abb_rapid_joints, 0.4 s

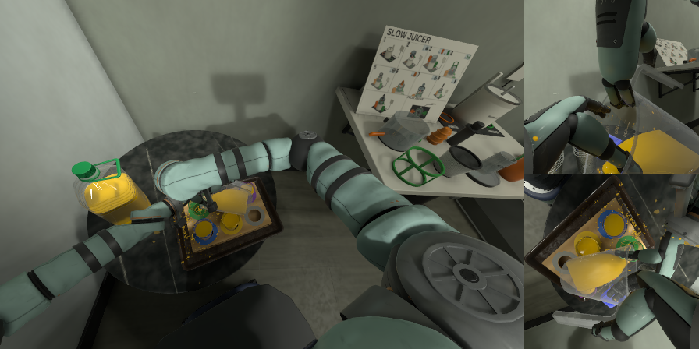R joints 83 34 -76 100 104 -143 54, 506 -140 677, 12 -91 -40, 29 42 -86, 44, tips 11 12 105, 17 67 106, 4 70 106. L joints 61 30 -71 79 10 5 84, 529 -94 605, -15 -78 -61, -82 44 -36, 81, tips 14 8 104, 17 -91 103, 3 -93 104. Torso joints 94. Base. Head -29 39. Camera 246 -41 1171, 42 -37 -83, -45 -88 17
T_ROB_R: MoveAbsJ [83.2,33.7,-76.1,100.2,103.8,-142.6,53.6], vmax, fine, tool0;
T_ROB_R: g_MoveTo 44.3;
T_ROB_R: Set_thumb [11.0,11.5,104.6];
T_ROB_R: Set_index [17.4,67.3,105.6];
T_ROB_R: Set_middle [3.6,69.6,105.7];
T_ROB_L: MoveAbsJ [61.0,30.1,-70.6,78.5,9.7,5.5,83.9], vmax, fine, tool0;
T_ROB_L: g_MoveTo 80.6;
T_ROB_L: Set_thumb [13.6,8.0,103.9];
T_ROB_L: Set_index [17.5,-91.4,103.3];
T_ROB_L: Set_middle [3.4,-93.3,103.5];
Set_torso [94.0];
Set_base [0.0,0.0,0.0];
Set_head [-28.5,39.0];

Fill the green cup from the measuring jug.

T_ROB_R: MoveAbsJ [87.2,30.6,-80.7,94.9,106.4,-141.1,52.3], vmax, fine, tool0;
T_ROB_R: g_MoveTo 29.5;
T_ROB_R: Set_thumb [16.3,45.3,94.8];
T_ROB_R: Set_index [17.4,43.5,100.3];
T_ROB_R: Set_middle [3.2,53.1,101.6];
T_ROB_L: MoveAbsJ [60.7,29.0,-71.2,73.9,9.5,12.6,83.8], vmax, fine, tool0;
T_ROB_L: g_MoveTo 80.4;
T_ROB_L: Set_thumb [10.9,37.0,85.8];
T_ROB_L: Set_index [18.1,-92.4,102.5];
T_ROB_L: Set_middle [-1.7,-118.0,92.2];
Set_head [-28.3,39.0];
